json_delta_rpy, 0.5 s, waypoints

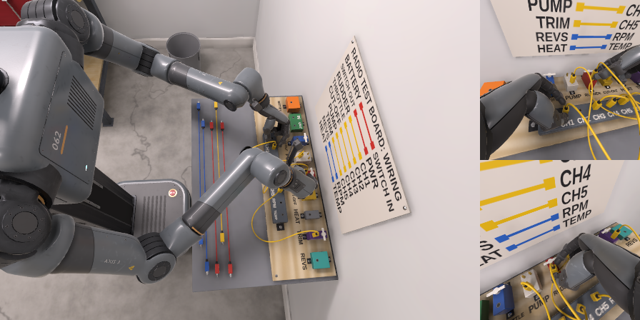R 676 -37 72, 28 56 -78, 68 -69 -25, 7, tips 17 30 123, 25 63 125, 6 44 75, -13 40 67. L 603 90 51, -5 -61 -79, -98 -10 14, 7, tips 17 -30 123, 25 -63 124, 6 -43 75, -13 -40 66. Base. Camera 418 -299 850, 7 38 -92, 100 -7 5

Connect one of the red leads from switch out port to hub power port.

{"right": {"position": {"x": -27.3, "y": -47.5, "z": 52.1}, "rotation": {"roll": -4.8, "pitch": 1.0, "yaw": 1.8}, "grip": 0.08, "thumb": {"thumb_x": -0.2, "thumb_y": -0.6, "thumb_z": 0.2}, "index": {"index_x": 0.2, "index_y": 0.7, "index_z": 0.2}, "middle": {"middle_x": 0.0, "middle_y": 0.0, "middle_z": -0.8}, "ring": {"ring_x": 0.0, "ring_y": 1.0, "ring_z": 0.2}}, "left": {"position": {"x": -1.1, "y": 29.1, "z": 43.8}, "rotation": {"roll": 4.6, "pitch": -0.1, "yaw": 0.1}, "grip": 0.06, "thumb": {"thumb_x": 0.2, "thumb_y": 0.4, "thumb_z": 0.9}, "index": {"index_x": 0.5, "index_y": -0.1, "index_z": 0.6}, "middle": {"middle_x": 0.0, "middle_y": -0.1, "middle_z": 0.3}, "ring": {"ring_x": 0.0, "ring_y": 0.0, "ring_z": 0.3}}}
